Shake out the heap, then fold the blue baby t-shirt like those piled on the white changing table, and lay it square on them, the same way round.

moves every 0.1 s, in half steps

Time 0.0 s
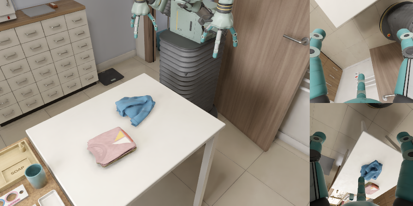C540 R479636564500600500566500425142t500418647i571541647m429541647e456595629 L565623487500600500434500575142t500582647i571459647m429459647e535587546

R502498504 L502498504
B501503500
B505510500
B510519500
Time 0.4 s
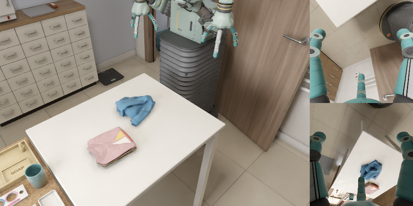C540 R479636563500600500566500425142t500418647i571541647m429541647e457595627 L565622486500600500434500575142t500582647i571459647m429459647e535587545

B516530500
L504504489 B521539500
B525548501
R505498496 B528554501
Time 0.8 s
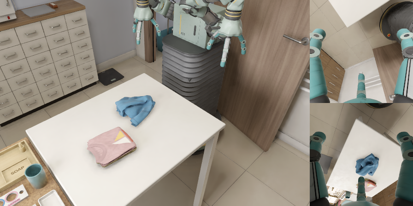C540 R484637544500600500566500425142t500418647i571541647m429541647e461595611 L570623467500600500434500575142t500582647i571459647m429459647e539588528

B531559501
B533562500
B533564500
L501498502 B533564500
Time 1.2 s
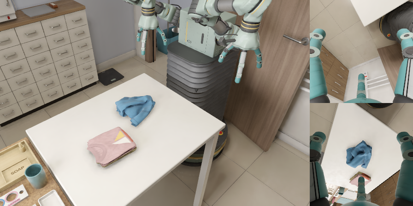C540 R491636516500600500566500425142t500418647i571541647m429541647e467595584 L577623439500600500434500575142t500582647i571459647m429459647e546587502

B532562501
B531559501
B528553501
B524547500
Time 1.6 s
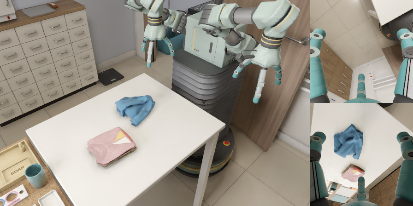C540 R497636490500600501566500425142t500418647i571541647m429541647e474595557 L584623413500600501434500575142t500582647i571459647m429459647e552587475

B520539500
B516530500
B511519500
B505509500
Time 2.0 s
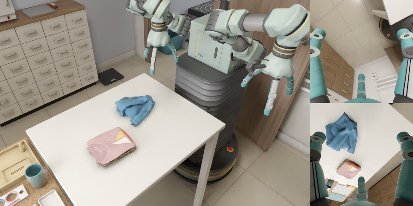C540 R500636478500600500566500425142t500418647i571541647m429541647e477595544 L587623402500600501434500575142t500582647i571459647m429459647e556587462

hold
hold
hold
hold
